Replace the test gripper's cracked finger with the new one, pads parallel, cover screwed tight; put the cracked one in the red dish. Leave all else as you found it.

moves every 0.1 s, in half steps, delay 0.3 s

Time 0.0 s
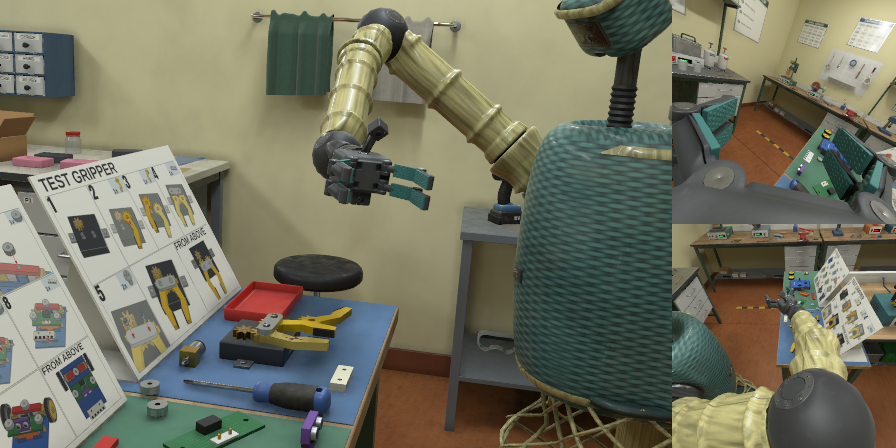C513 R523540499530507405405492470112e528480658

hold
B500500498
B500500494
B500500487
B500500480
B500500473
B500500467
R500500502 B500500461
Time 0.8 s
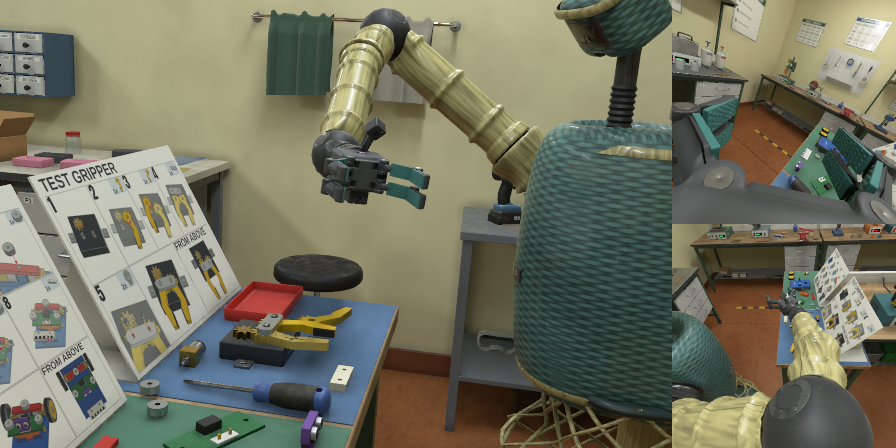C513 R521540502527507404404492472112e530480660

B500500455
B500500450
B500500445
B500500440
B500500434
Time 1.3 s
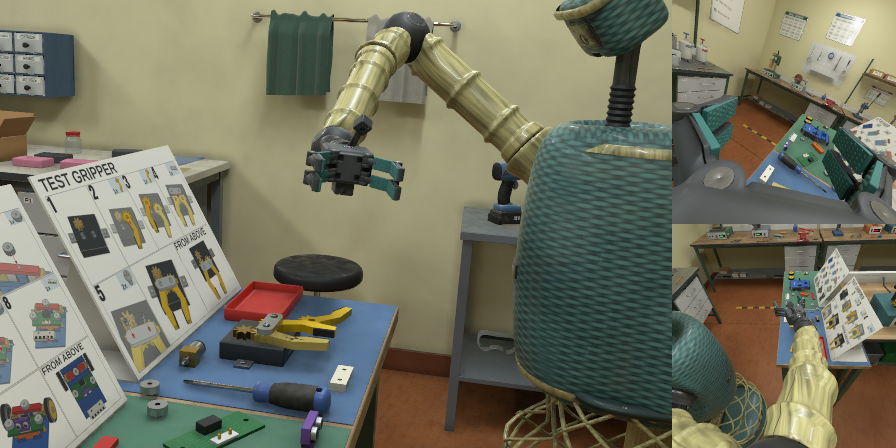C513 R513540521513506401401492486112e543480674

R500498502 B500500430
B500500427
B500500424
B500500421
B500500419
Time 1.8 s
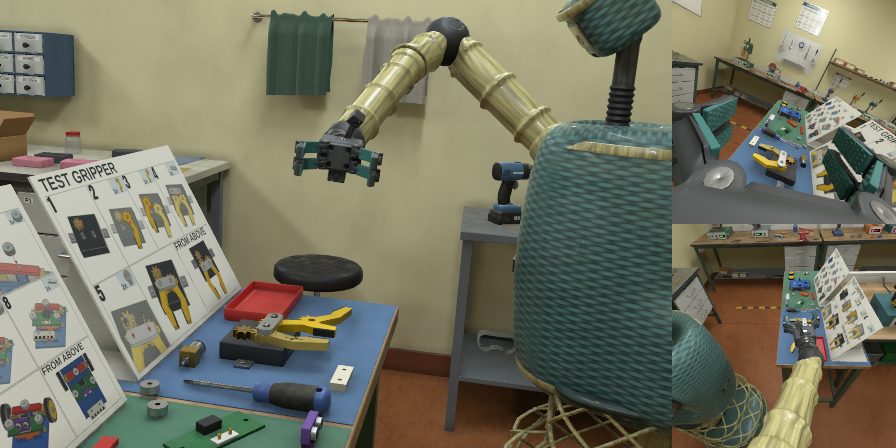C513 R505540550492506401401492507112e570480694

B500500417
B500500416
B500500415
B500500415
B500500415
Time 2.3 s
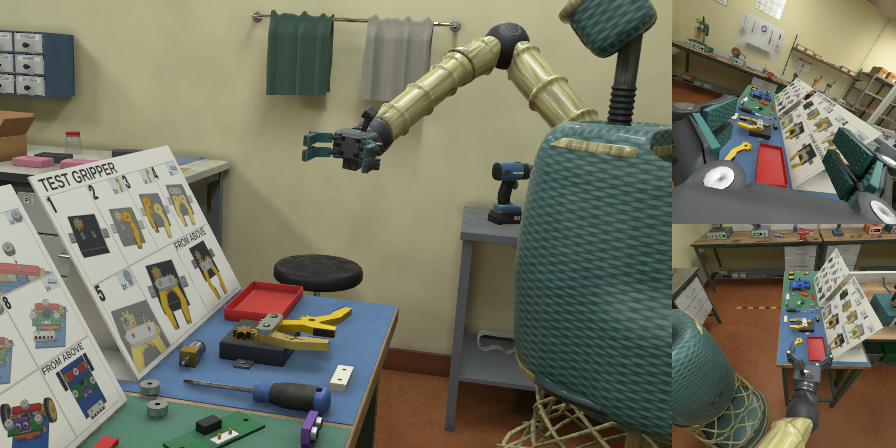C513 R506540596460506409408492540112e610480710

B500500416
B500500418
B500500419
B500500421
B500500425
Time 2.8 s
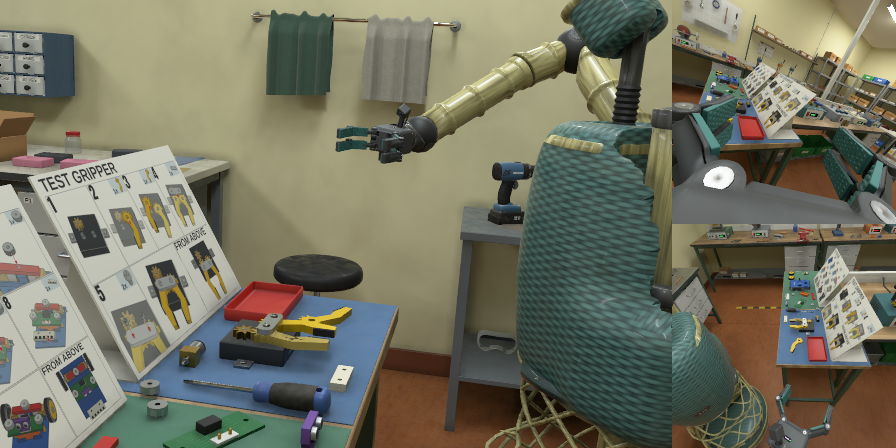C513 R520539634436506424424492564112e657480713

B500500428
B500500432
B500500436
B500500441
B500500446
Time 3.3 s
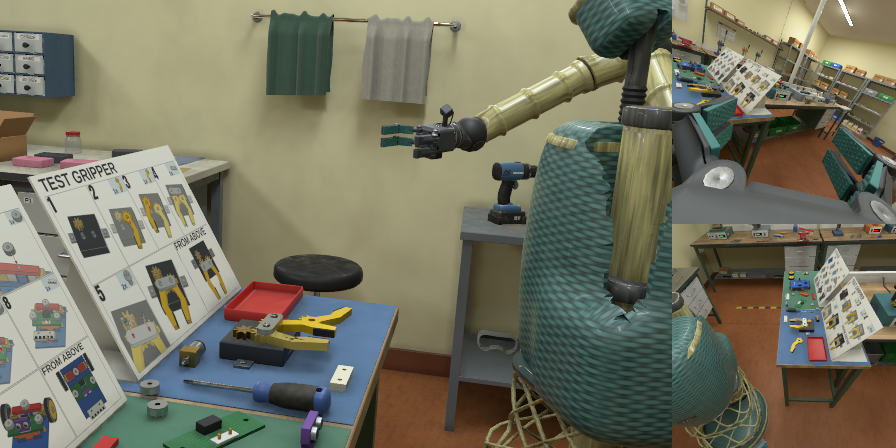C513 R543539667416506446445492583112e697480703

R498500498 B500500451
B500500457
B500500463
B500500469
R496500500 B500500475
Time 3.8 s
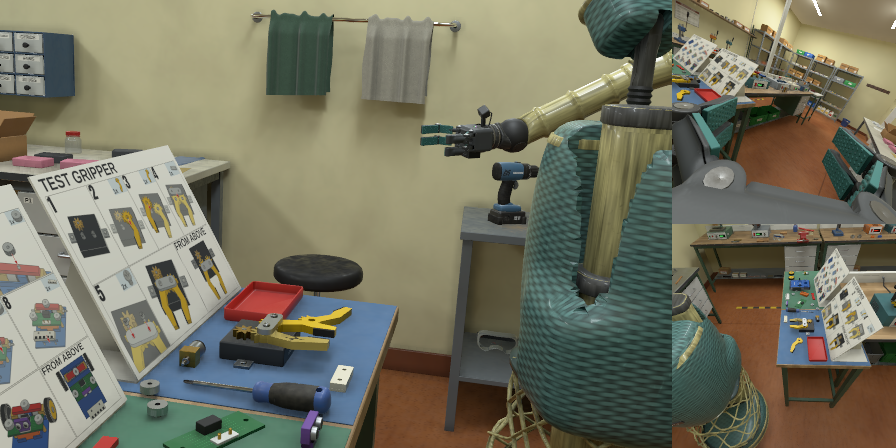C513 R567539686407506465465492593112e725480688

B500500482
B500500488
hold
B497500499
B492500501
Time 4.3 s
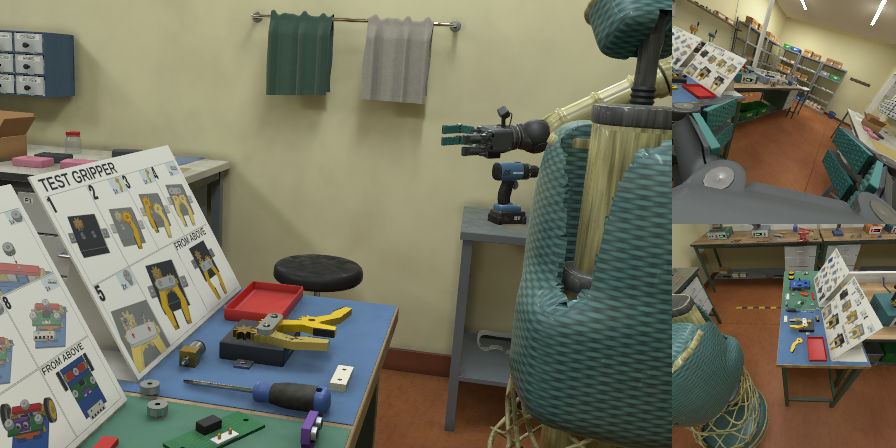C513 R580539694403506476475492597112e737480679

R498500496 B486500501
B480500500
B473500499
B467500499
B462500500
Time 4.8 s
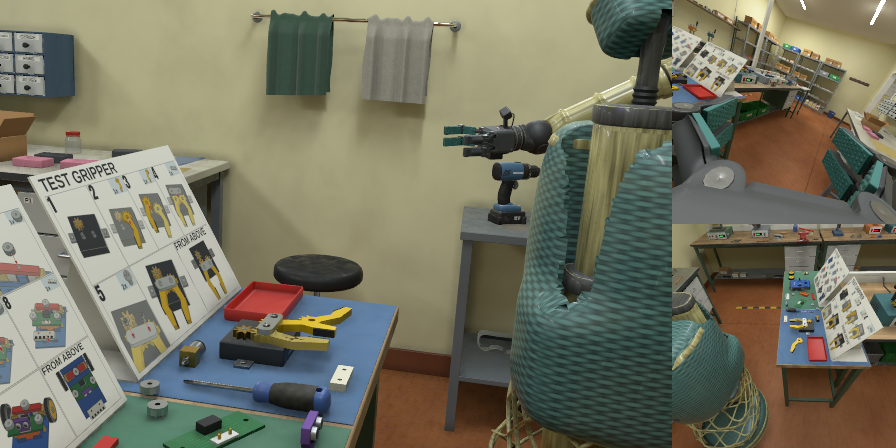C513 R580540690403506476476492597112e738480675

B457500500
B451500499
B446500499
B442500499
B439500499
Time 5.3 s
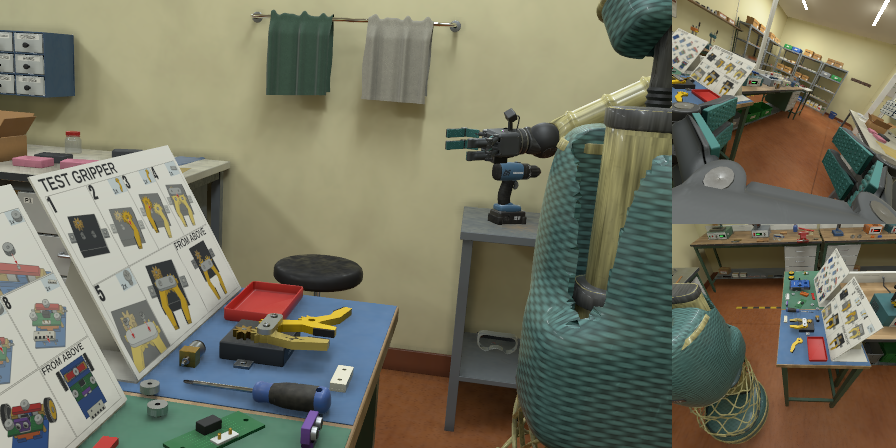C513 R578540670403506476476492597112e736480656

B436500499
B433500499
B430500498
B428500498
B427500498
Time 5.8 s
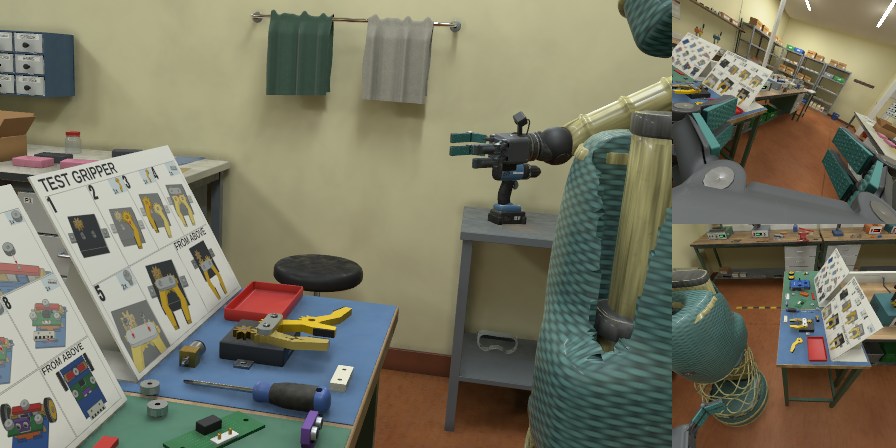C513 R576540637403506477476492597112e733480624

B426500499
B426500499
B427500499
B427500498
B429500498
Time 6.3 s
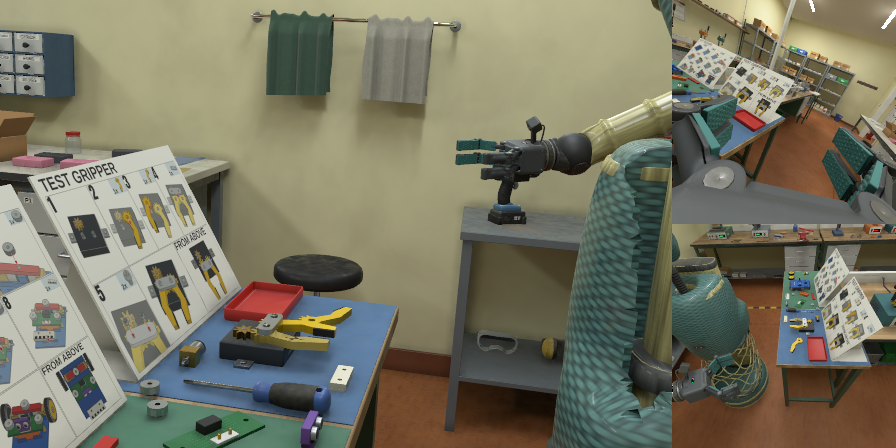C513 R572540598403506477477492597112e730480585

B431500499
B434500499
B437500499
B440500499
B444500499
